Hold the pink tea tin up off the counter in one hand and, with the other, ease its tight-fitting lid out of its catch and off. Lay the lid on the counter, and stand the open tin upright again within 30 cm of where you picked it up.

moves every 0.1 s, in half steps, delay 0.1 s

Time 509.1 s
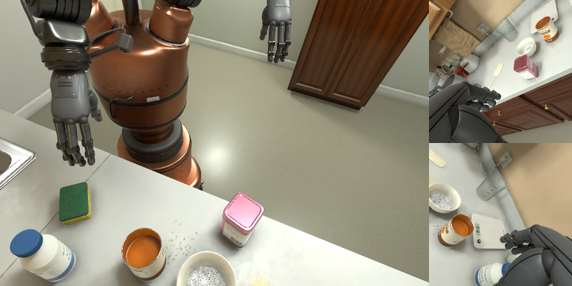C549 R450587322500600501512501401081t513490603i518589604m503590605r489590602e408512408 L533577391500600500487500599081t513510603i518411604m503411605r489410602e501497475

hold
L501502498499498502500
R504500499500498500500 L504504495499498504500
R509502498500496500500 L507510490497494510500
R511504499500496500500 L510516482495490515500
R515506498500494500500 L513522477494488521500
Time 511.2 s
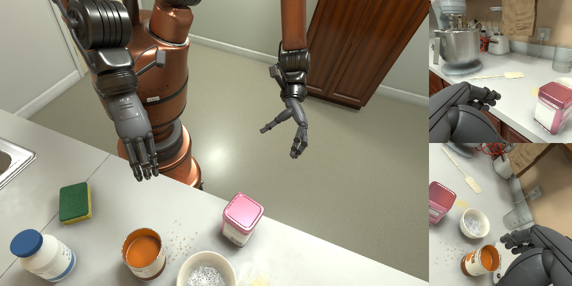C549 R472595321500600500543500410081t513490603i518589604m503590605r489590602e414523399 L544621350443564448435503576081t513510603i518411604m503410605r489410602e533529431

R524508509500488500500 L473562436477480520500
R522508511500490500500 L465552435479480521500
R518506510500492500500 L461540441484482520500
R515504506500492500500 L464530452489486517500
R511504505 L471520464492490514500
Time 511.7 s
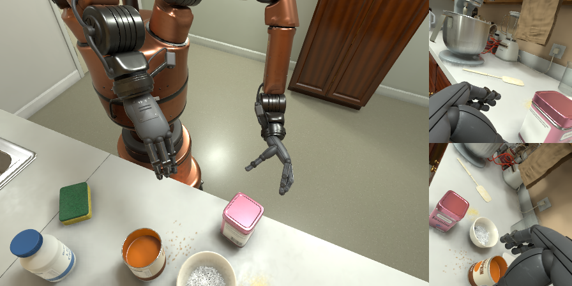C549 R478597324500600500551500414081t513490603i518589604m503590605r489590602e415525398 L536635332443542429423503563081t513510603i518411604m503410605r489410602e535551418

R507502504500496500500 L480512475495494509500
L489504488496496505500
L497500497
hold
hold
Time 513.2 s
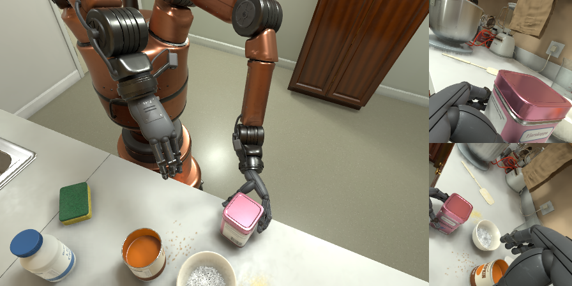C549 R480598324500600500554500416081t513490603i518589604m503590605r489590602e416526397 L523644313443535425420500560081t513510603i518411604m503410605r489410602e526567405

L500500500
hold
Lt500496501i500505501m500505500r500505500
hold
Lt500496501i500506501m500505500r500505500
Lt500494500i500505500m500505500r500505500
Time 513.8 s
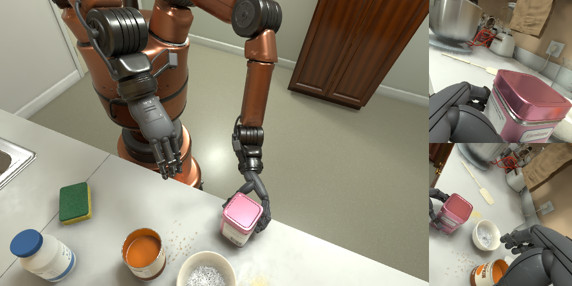C549 R479598324500600500554500416081t513490603i518589604m503590605r489590602e415526397 L523644313443535425420500560079t513507604i518416605m503415605r490415602e526567405

Lt500494500i500505500m500505500r500505500
Li500504500m500505500r500505500
Lt500495500i500505500m500505500r500505500
Lt499500500i500499500m500505500r500505500
Lt500491501i500504501m500502500r500505500
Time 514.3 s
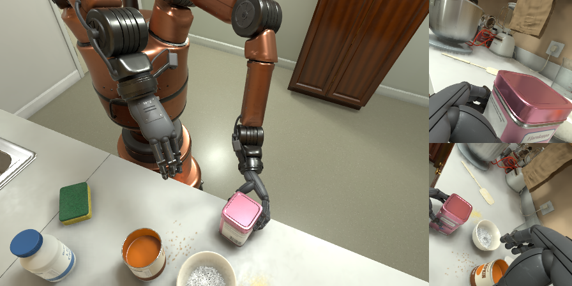C549 R479598324500600500554500416081t513490603i518589604m503590605r489590602e416526398 L523644313444535425420500560068t513502604i518422605m503421605r490422602e526567405

Lt501473500i500513501m500506500r500503500
Lt503457493i499523499m500510499r500505500
Lt503454491i499525498m500513499r500507500
hold
L499494502i500526498
L498486501
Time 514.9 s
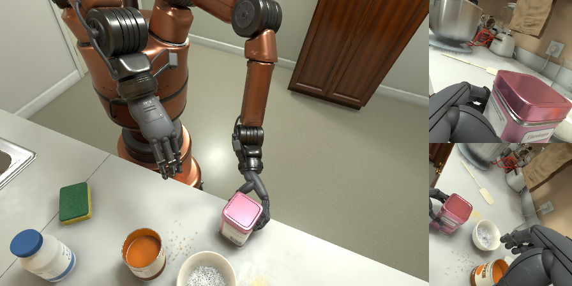C549 R479598324500600500554500416081t513490603i518589604m503590605r489590602e416526398 L523644313444535425420500560064t513498605i517422606m503422605r489423602e526567405

L491472502500502500500
L482460505500506500500
L466450511500510500500
L452448513500514500500
L441454516500516500500
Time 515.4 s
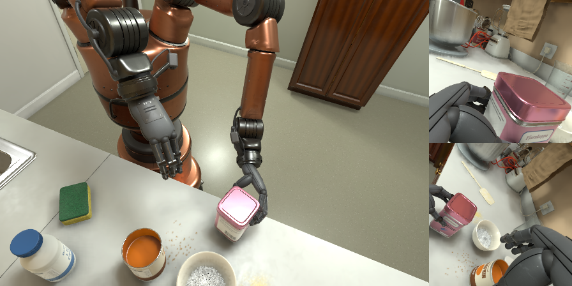C549 R480598324499600500554500416081t513490603i518589604m503590605r489590602e416526398 L518636314441536428423500564064t513498605i517422606m503422605r489423602e526560406

L434462520499518502500
R499500502 L429472521499520502500
L425480522498520499500e493480502
R500500500 L420486522498518499500e492486500
L422488523500518500500
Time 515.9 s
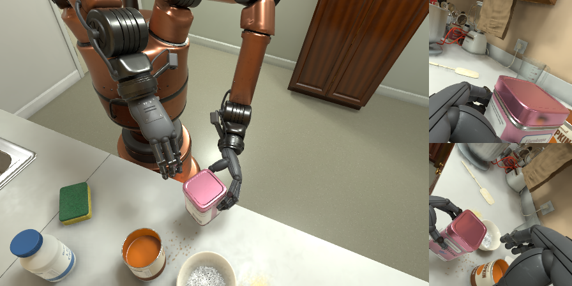C549 R480598324499600500554500416081t513490603i518589604m503590605r489590602e416526398 L500628319429535439434500576064t513498605i517422606m503422605r489423602e523550407

L431490521500518500500
L440490518500514500500
L457492512500510500500
L472494509500506500500
L486496504500504500500t501456491r501507500
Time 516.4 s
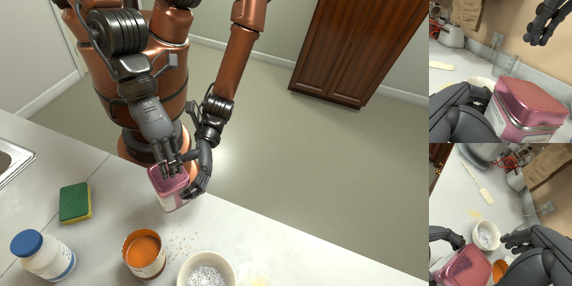C549 R479598324500600500554500416081t513490603i518589604m503590605r489590602e416526397 L483625325422536449445500584064t513498605i517422606m503422605r489423602e520547406

hold
hold
hold
R498508501501500498500
R494520500503500497500
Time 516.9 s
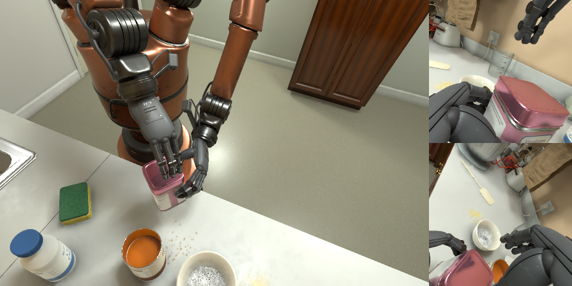C549 R480598324500600500554500416081t513490603i518589604m503590605r489590602e416526397 L481625325421536450447500585064t512498605i518422606m503422605r489423602e519546405

R492536498506500493500
R490548497508500494500
R494550498506500495500
R496544501503500497500
R499532504
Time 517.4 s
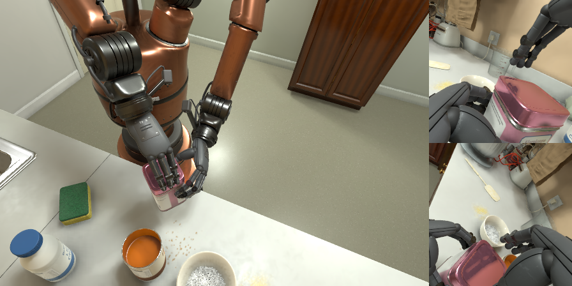C549 R478608323504600505554502416081t513490603i518589604m503590605r489590602e414531394 L481625325421536450447500585064t512498605i518422606m503422605r489423602e519546405

R499518502
hold
R500502500
Lt503456491i499526498m501514499
hold
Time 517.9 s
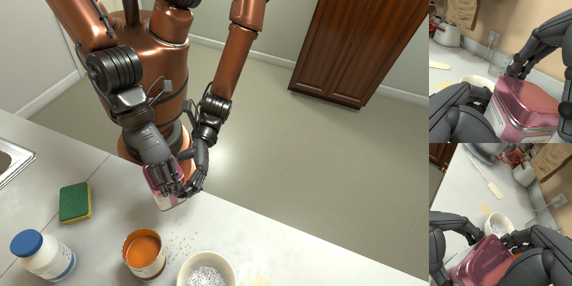C549 R478613324504600506554502416081t513490603i518589604m503590605r489590602e414533392 L481625325421536450447500585064t512498605i518422606m503422605r489423602e519546405

R499498502
hold
Rt500505501i500495501m500495500r500495500
hold
Rt500505501m500495500r500495500
Rt500506500i500500501m500495500r500495500
Rm500499500r500495500
Rt500501500i500499500r500499500
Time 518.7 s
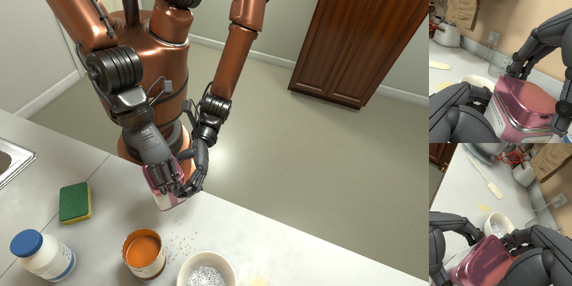C549 R478613324504600505554502416076t513496605i518586605m503585605r489584602e414533392 L481625325421536450447500585064t512498605i517422606m503422605r489423602e519546405

Rt500516502i500489502m500494501r500497501
Rt501533499i499480502m500489500r500494501
Rt502546494i499473502m500485500r500492501 Lt504456491
hold
Rt502544493i500473501m500485500
R498496501
R498492501
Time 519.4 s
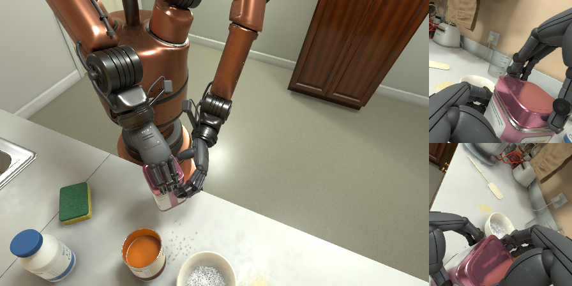C549 R478613324504600506554502416072t513499605i517584606m503584605r489583602e414533392 L481625325421536450447500585064t512498605i517422606m503422605r489423602e520547405

R500488500
R500484500
R500480500
R498482501
R498482499
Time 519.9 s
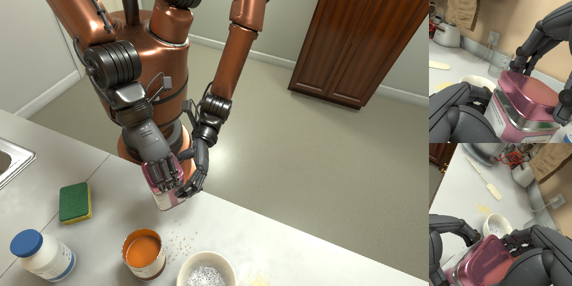C549 R478610324504600506554502416072t513499605i518584606m503583605r489583602e414532393 L481625325421536450447500585064t512499605i517422606m503422605r489423602e520546405

R498482499
R500480500
R500480500
R500486500
R498492499
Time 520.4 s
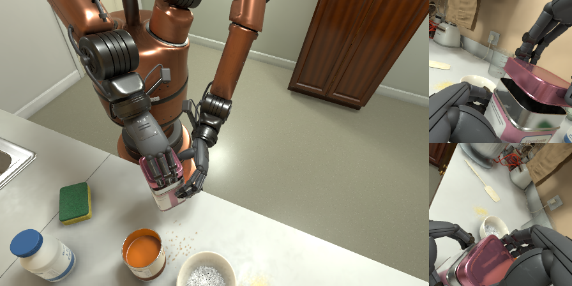C549 R478606323504600506554502416072t513499605i518583606m503583605r489583602e413530394 L481625325421536450447500585064t513499605i517422606m503422605r489423602e519546405

hold
hold
hold
R490498497500502500500t500545493r502493501 L499500502
R475496493500504500500 L499502502
R454496486499508502500 L500504500498500501500
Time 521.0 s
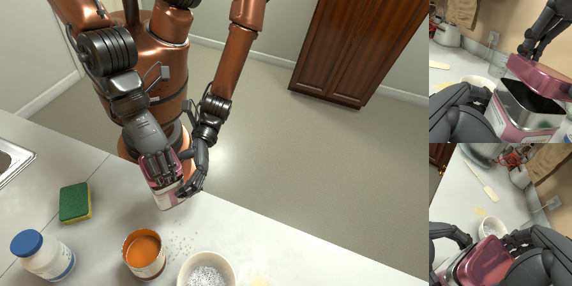C549 R477605323504600506553502415072t513499605i518583606m503583605r489583602e412529394 L481625325421536450447500585064t513499605i517422606m503422605r489423602e519547405

R437498479499510502500 L500508500
R428506476498512501500 L499512502
R424520475497514503500 L499514502499500502500
R437540479497514503500 L499514502
R451562483498514501500 L502514501498500501500
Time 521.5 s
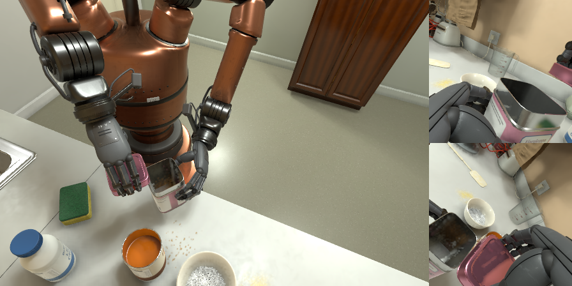C549 R460606317503600504545502411072t512499605i518583606m503583605r490583602e405527393 L481628325421534450447500585064t513499605i517422606m503422605r489423602e520550404

R464580489498514501500 L502516501498500501500
R473592492499514504500 L500516500498500501500
R481596494499514504500 L499516502498500501500
R485596495498514501500 L501516502498500501500
R487592496498512501500 L502516501498500501500
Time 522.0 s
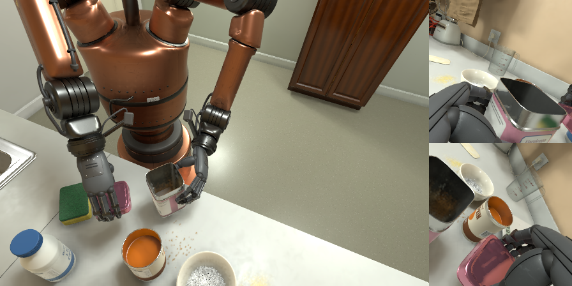C549 R451628313501600502532501405072t512499605i518583606m503583605r490583602e412535390 L481632325420532449447501585064t513499605i517422606m503422605r489423602e520555403

R490586497498510501500 L499516502
R496570499498506501500 L499514502498498501500
R499554502 L500514500497498503500
R499536502 L500512500
R499524502t502545493i499474501m501485499r500493501 L498508501
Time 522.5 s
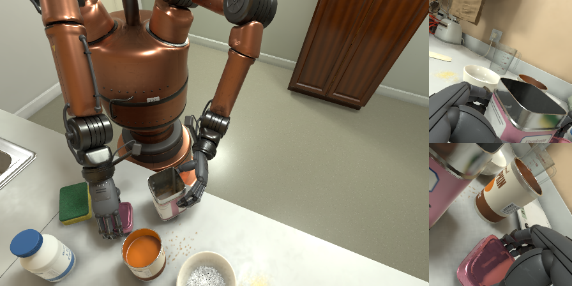C549 R449650313500600500525500403072t512499605i518583606m503583605r490583602e422549388 L481637325420530448446502584064t513499605i517422606m503422605r489423602e521560402

R500512500 L499504502
R500504500 L499502502
hold
R499500502
L500498500
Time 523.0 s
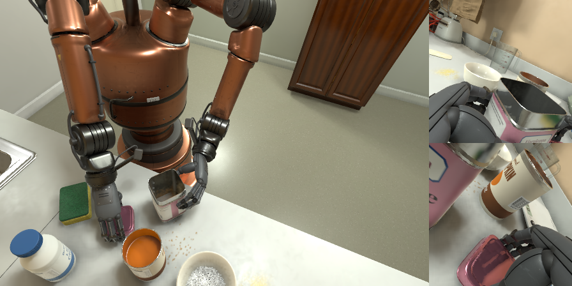C549 R449653313500600500525500403072t512499605i518583606m504583605r490583602e423552387 L481639325420530448446502584064t513499605i517422606m503422605r489423602e520562401

hold
Rt501534498i499481502m500489500r500495501
Rt500512501i500494501m500496500r500498500 L500502500
Rt500499500i500501500m500501500r500501500 L500508500
Rt500497500i500503500m500503500r500503500 L499510502
Rt500496499i500504499m500505500r500505500 L499510502
Rt500495499i500503499m500505500r500505500 L499510502
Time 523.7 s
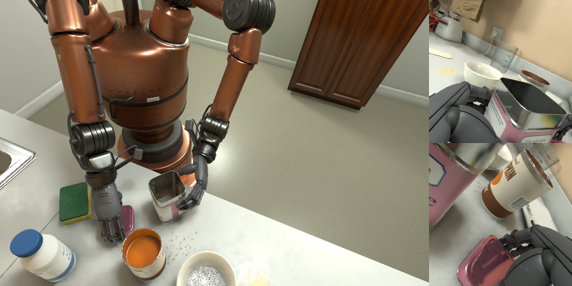C549 R449653313500600500525500403077t512496605i518586605m504585605r489585602e423552387 L481640325420530448446502584064t513499605i517422606m503422605r489423602e520563401

Rt500495499m500503500 L499510502
L500510500
L500498500
L501496502
hold
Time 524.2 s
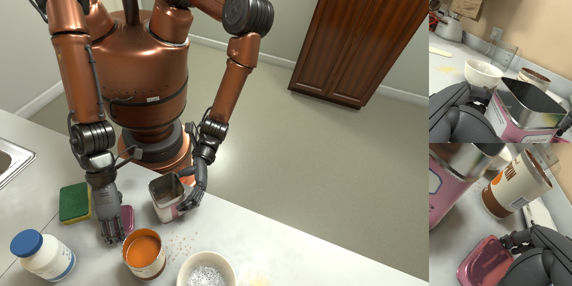C549 R448653313500600500525500403081t512490603i518587605m503589605r489590602e423552387 L481642325420529448446503584064t513499605i517422606m504422605r490424602e520565401

hold
hold
hold
R500496500 Lt502466495i500519499m500510499r500506501
R500490500 Lt500488500i500507500m500503500r500502500
R499482502 Lt500501500i500499500m500499500r500499500
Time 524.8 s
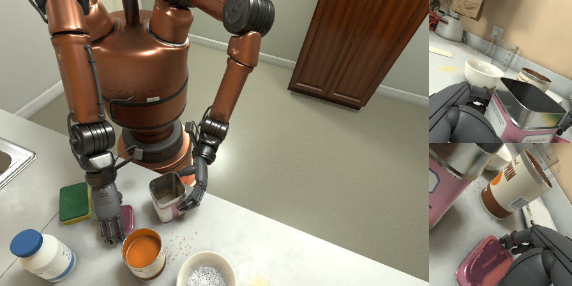C549 R449653313500600500525500403081t512490603i518587605m503589605r489590602e423552387 L481642325420530448446502584064t514499605i517422606m503422605r489424602e520564401

R499474502 Lt500503500i500497500m500497500r500496500
R500462500 Lt500504500i500495500m500495500r500495500
R500452500 L502498501t500509499i500491499m500489500r500489500
R500442500 L507498504m500491500r500492500
R499438502 L512496508r500493500
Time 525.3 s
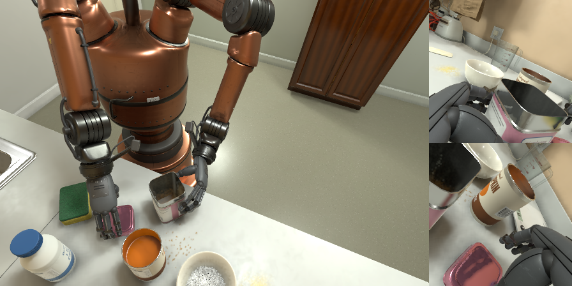C549 R448643313500600500525500403081t512490603i518587605m503589605r489590602e421546389 L481642325420529448446502584081t513508604i517413605m503413606r489414602e520564401

R499442502 L521492514
R502448501 L531486522
R500464500 L541480529
R499478502 L547472531
R499488502 L547470531
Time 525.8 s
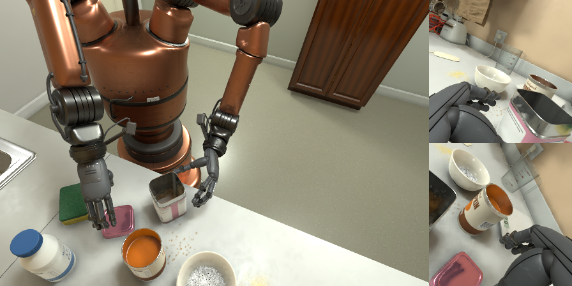C549 R448630313500600500525500403081t512490603i518587605m503589605r489590602e417536392 L489638331420530448446502584081t513511603i517411604m503410606r489410602e524560404

L540470526
L530476519
R498500499 L519484514
L510492507
hold
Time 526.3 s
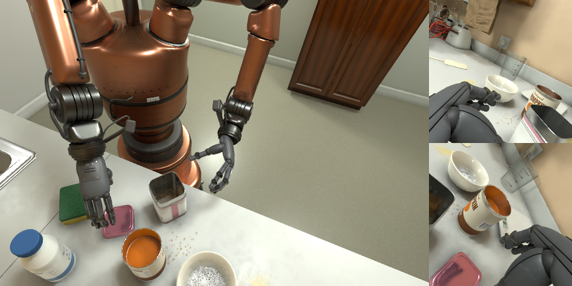C549 R448629313500600500525500403081t512490603i518587605m503589605r489590602e417535392 L498632336420529448446502584081t513511603i517411604m503410606r489410602e529553410

hold
hold
hold
hold
hold
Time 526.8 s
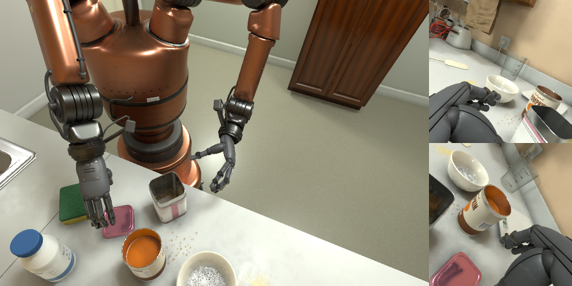C549 R448630313500600500525500403081t512490603i518587605m503589605r489590602e417535392 L498632336420529448446502584081t513511603i517411604m503410606r489410602e529553411

hold
hold
hold
hold
hold
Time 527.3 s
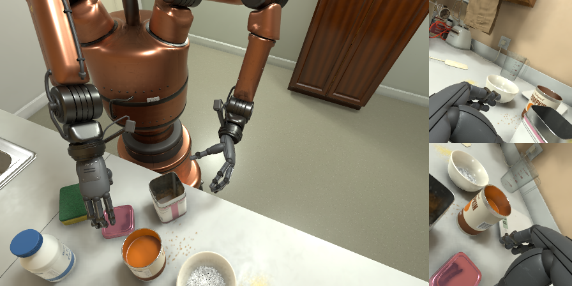C549 R448630313500600500525500403081t512490603i518587605m503589605r489590602e417535392 L498632336420529448446502584081t513511603i517411604m503410606r489410602e529553411

done
